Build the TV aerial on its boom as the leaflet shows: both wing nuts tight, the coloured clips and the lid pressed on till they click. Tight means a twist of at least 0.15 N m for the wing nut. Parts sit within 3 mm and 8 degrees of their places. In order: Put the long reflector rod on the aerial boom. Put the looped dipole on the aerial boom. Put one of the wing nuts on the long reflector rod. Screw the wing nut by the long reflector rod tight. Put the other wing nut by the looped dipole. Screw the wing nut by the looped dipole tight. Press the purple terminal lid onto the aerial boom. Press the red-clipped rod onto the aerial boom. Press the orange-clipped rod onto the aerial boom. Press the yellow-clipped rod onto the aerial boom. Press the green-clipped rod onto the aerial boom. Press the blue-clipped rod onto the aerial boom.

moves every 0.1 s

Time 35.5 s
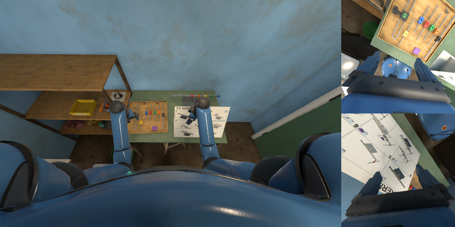C559 R538682351491598516445509417094e552651267 L429682345497598517593497535094e444651261

R500500500500500500496
R504494501500498499500
R509484503500496498484
R518482506500492496500
R528487509500487494473
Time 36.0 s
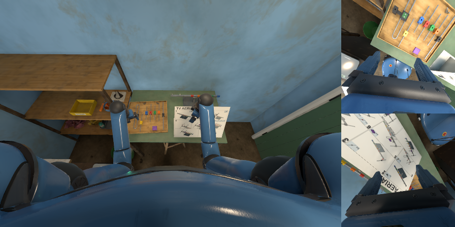C559 R544676353494599516454511412093e552650270 L429682345497598517593496535094e444651261

R533492511500484493500
R535495512499484493471
R535496511499484493500
R534496510500484492490
R532497507500485492500
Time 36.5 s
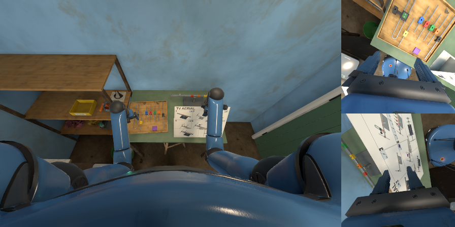C559 R563674359503599515485515402047e556648277 L429682345497598517593497535094e444651261

R530497504500484493494
R527497499500484493500
R525497495500484492495
R523498491500484492500
R520498487500484493497
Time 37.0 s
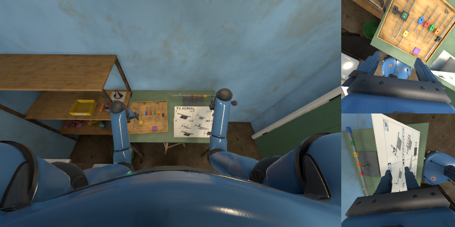C559 R577673357512598517518515403033e558648277 L429682345497598517593497535094e444651261

R518498483500484493500
R516498480500484492500
R514499476500485492500
R512499473500484493500
R511499470499484493500
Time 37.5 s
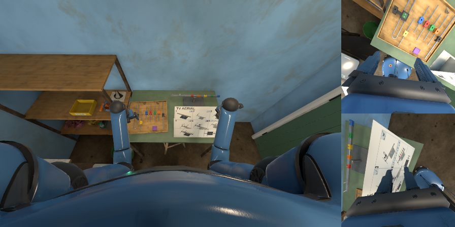C559 R585672344519596522549510413033e558651264 L429682345497598517593496535094e444651261

R510499468499484492500
R509500467500484492500
R508500467500485493500
R507500471500487494500
R506500477500489495500
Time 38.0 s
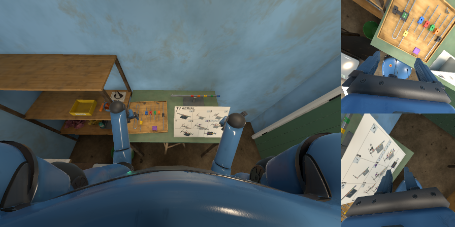C559 R590672328524593528572502431033e553653245 L429682345497598517593496535094e444651261

R504500485499493496500
R501500494499497498500
hold
R500500501
hold
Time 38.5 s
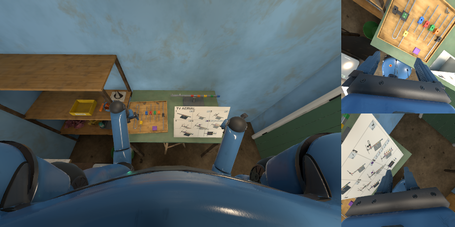C559 R590672325525592529575500434033e551652240 L429682345497598517593497535094e444651261

B501500503
B503500511
B506501523
B509502534
B511502543
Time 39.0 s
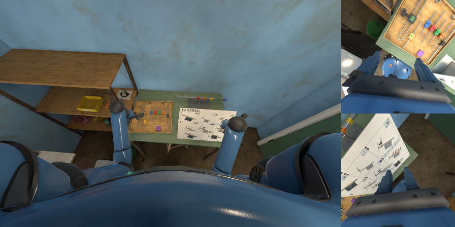C559 R590672325525592529575500434033e551652239 L428682345497598518593497535094e444652262

B513503552
B515504560
B517504566
B518504572
B519504575
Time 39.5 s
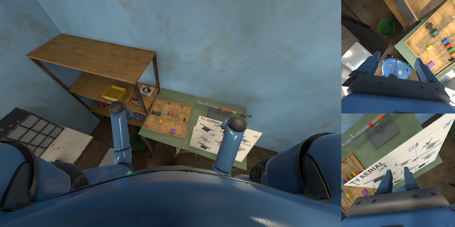C559 R590672325525592529575500434033e551652238 L428682345497598517593497535094e445651261

B519504576
B519504576
B519504573
B518504569
B516504564
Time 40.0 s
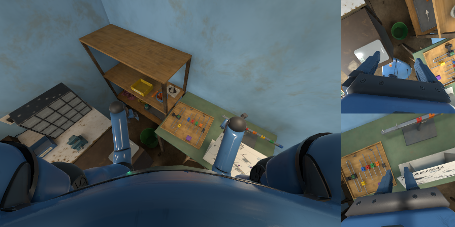C559 R590672325525592529575500434033e551652238 L429682345497598517593496535094e445651261

B515503558
B513502549
B510502539
B507501529
B505501519
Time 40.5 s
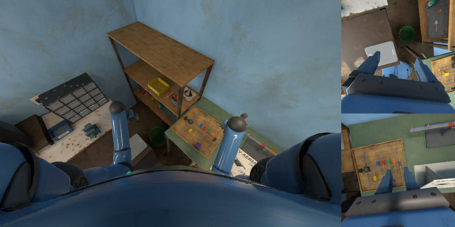C559 R591672325526592528575499434033e551652239 L429682345497598517593496535094e444651260

hold
hold
hold
hold
hold
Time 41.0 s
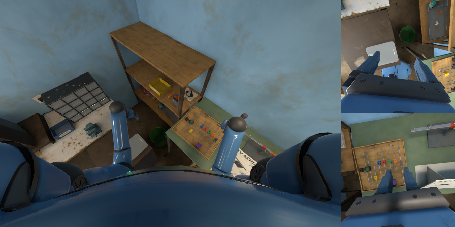C559 R590672325525592529575500434033e551652241 L429682345497598517593496535094e444652261

hold
hold
hold
hold
R501512499
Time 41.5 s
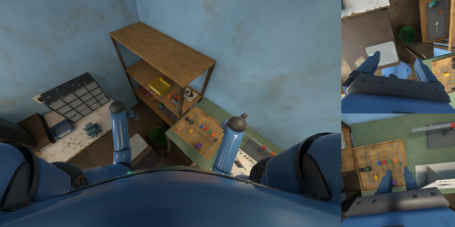C559 R591672325526592529575500434033e551652240 L429682345497598517593496535094e444651261

R502526499
R503537498
R503545498500501500500
R503548498
R503549498
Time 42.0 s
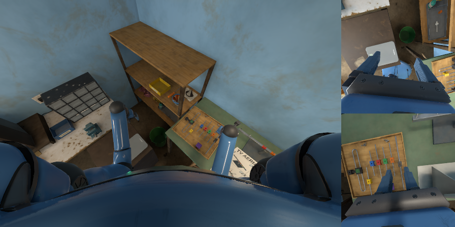C559 R592696324526593528575499434033e548651234 L429682345497598517593496535094e444651261

R503549498501501500500
R503548498
R503546498
R503542498
R502535498
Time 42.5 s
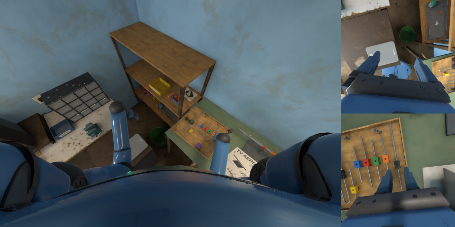C559 R594721323526592528574500433033e548651234 L429682345497598517593496535094e444651261

R501528499500501500500
R501519500
R501512500
R500506499
hold
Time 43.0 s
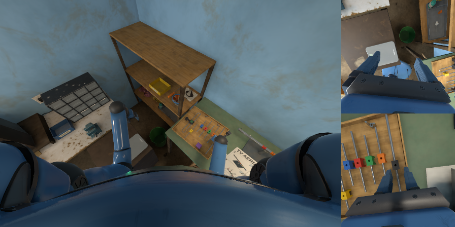C559 R594729323526592528574500432033e549652236 L429682345497598517593497535094e444651261

hold
hold
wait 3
R502502507
R505506514500499500500
R506511513
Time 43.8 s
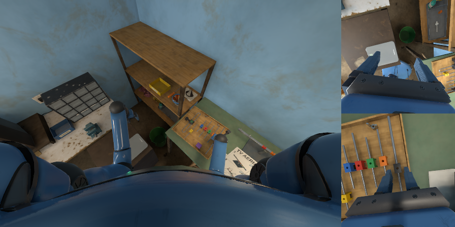C559 R596731327526592529574500433033e550652240 L429682345497598517593496535094e444651261

R506516509
R505515506
R503512503
R501506502
hold
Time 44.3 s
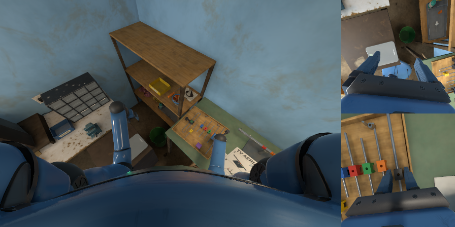C559 R597738329526592528574500433033e552653245 L429682345497598517593497535094e444651261

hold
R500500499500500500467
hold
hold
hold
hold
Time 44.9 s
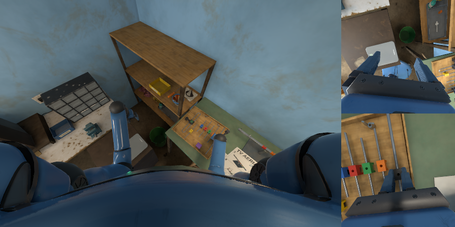C559 R597738329526592528574500433021e552653245 L429682345497598517593497535094e444651261

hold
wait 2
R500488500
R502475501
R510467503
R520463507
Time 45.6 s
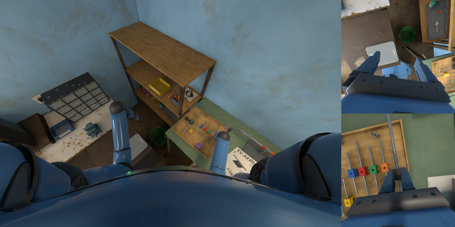C559 R600726330526592529574500433022e551653243 L429682345497598517593496535094e444651261

R528465510500501500500
R534468511500502500500
R536470512
R537470512500501500500
R538472512500502500500
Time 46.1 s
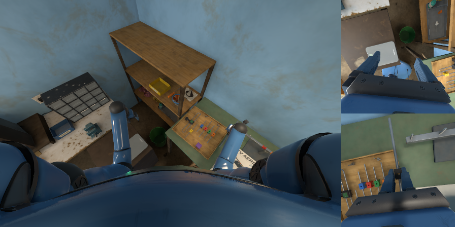C559 R619709336526592528573501431021e557653253 L429682345497598517593497535094e444651261

R538474512
R537479512499501499500
R535483511499502500500
R531488510
R525493508
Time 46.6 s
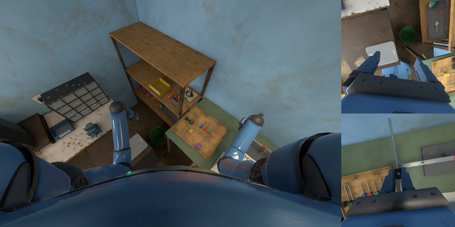C559 R639699343526593527571500430021e569650266 L429682345497598517593496535094e444651261

R516499505
R508503503
R503503501500501499500
hold
hold
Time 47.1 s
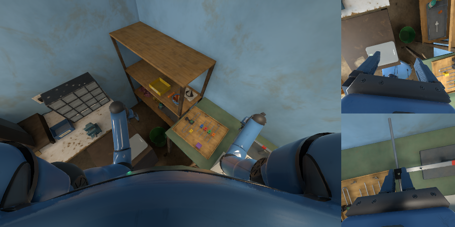C559 R642700344527593526570500429021e573649269 L429682345497598517593496535094e444651261

hold
hold
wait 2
R500505499502500499500
R501511499504500498500
R501512499503500498500
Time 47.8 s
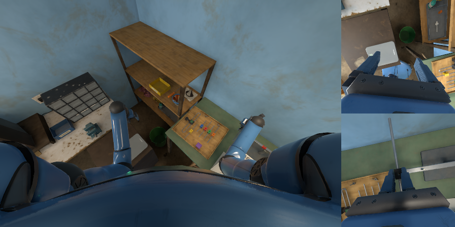C559 R642704344529591530570501429021e571649268 L429682345497598517593497535094e444651261

R500510499
R500510499
R500511500
R500511500
R500510500
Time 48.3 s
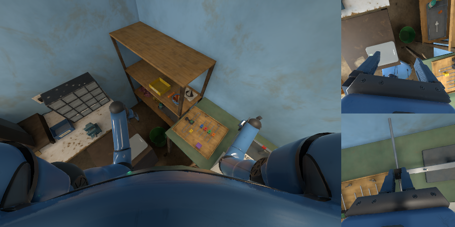C559 R642710344529591530570501429021e571649268 L429682345497598517593497535094e444651261

R500507500
hold
hold
hold
R500501500500500500515
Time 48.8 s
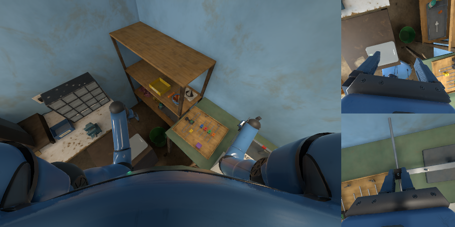C559 R642711344529591530570501429021e571649268 L429682345497598517593496535094e444651261

hold
hold
hold
hold
hold
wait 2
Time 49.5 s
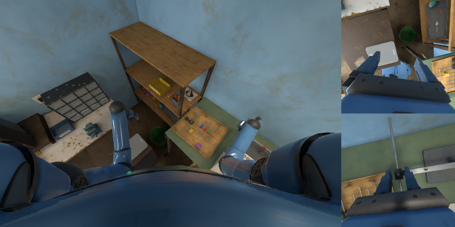C559 R642711344529591530570501429036e571649268 L429682345497598517593497535094e444651261

R496488501
R489477503500499500496
R474480508
R458489513
R450497516
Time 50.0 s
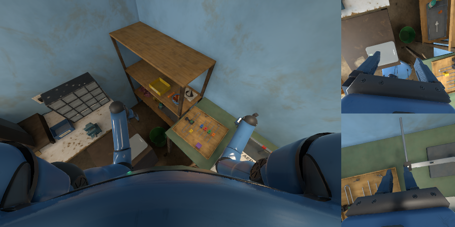C559 R631703347529591530571501430032e566651265 L428682345497598517593497535094e443651261

R450503516500499501500
R450507516
R450508516499499501500
R451508516
R451509515
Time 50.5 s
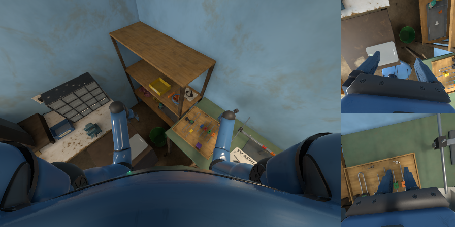C559 R603706356528591530572500430032e559651264 L429682345497598517593497535094e444651261

R451510515500499500500
R451511515
R450511516500499501500
R451512516
R452513515500499501500
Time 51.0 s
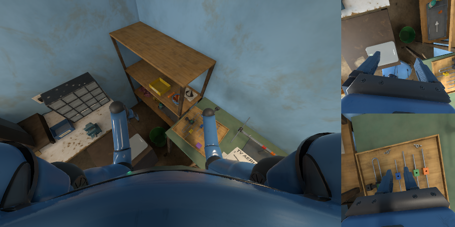C559 R575713365528591530572500431032e555651268 L429682345497598517593497535094e444651261

R452513515499499501500
R451513516
R451514516500499501500
R452515515500498501500
R453514514
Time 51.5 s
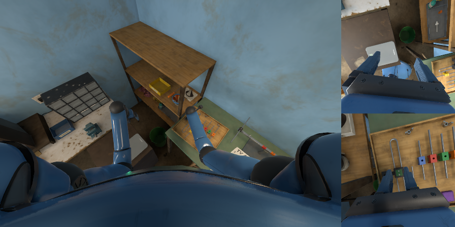C559 R548721373527592529574500432032e548647280 L429682345497598517593497535094e444651261

R460511512
R470508509
R484505505
R496501501
hold
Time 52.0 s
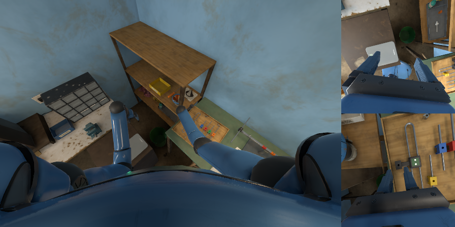C559 R535725377527592529574500433032e542643289 L429682345497598517593496535094e444651260

hold
hold
hold
R500502500 L500502500
R500505500e500505501 L500505500e500505500
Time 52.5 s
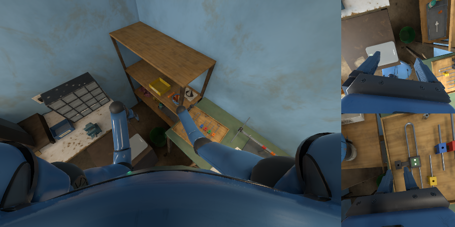C559 R535725377527592529574500433032e542643289 L429683345497598517593496535094e444652261

R500507500e500509500 L500507500e500509500
R500505500e500507500 L500505500e500507501
hold
hold
R502507501
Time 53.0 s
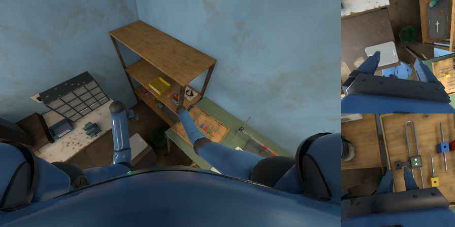C559 R535725377527592529574500433032e542643289 L429682345497598517593497535094e444651261

R504515503
R506518505
R506519506
R505517505
R503512504
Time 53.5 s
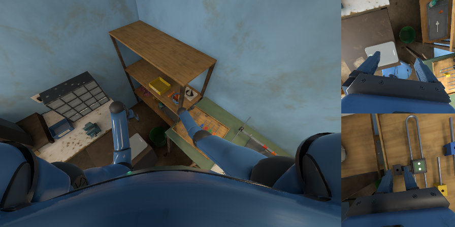C559 R537735380527592529574500433032e540637298 L429682345497598517593497535094e444651261

R502506502
hold
R500501499499499500500
R500501499499499500468
hold
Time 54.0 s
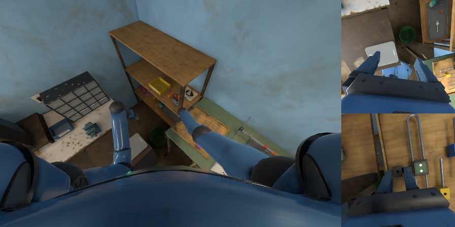C559 R538736381527592529575499433032e540635301 L429682345497598517593496535094e444651261

hold
hold
hold
hold
hold
hold
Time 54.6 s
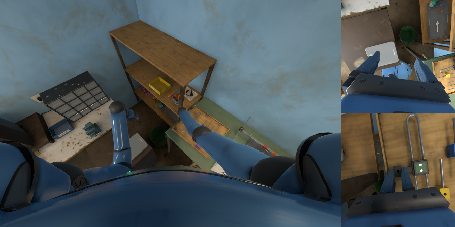C559 R538736381527592529575499433021e540635301 L429682345497598517593496535094e444651261

R501488500
R503475499
R514469493
R527469487500501500500
R537473483
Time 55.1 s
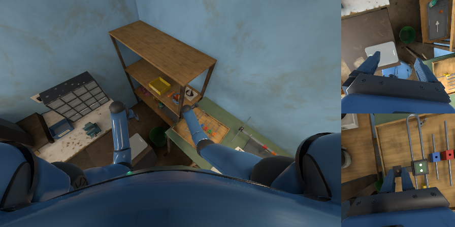C559 R546722377526592529574500433021e546644287 L429682345497598517593496535094e444651261

R542476481
R544478481500501499500
R545479481
R545481480500501499500
R545483480
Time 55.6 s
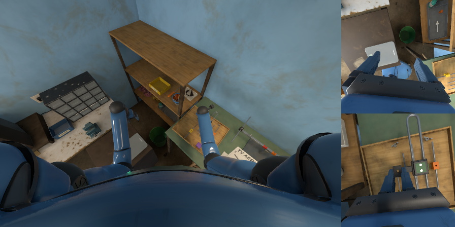C559 R570711366526592529574500432021e554650270 L429682345497598517593496535094e444651261

R545484480
R546486479500501500500
R546488479
R547488480500501499500
R547490479
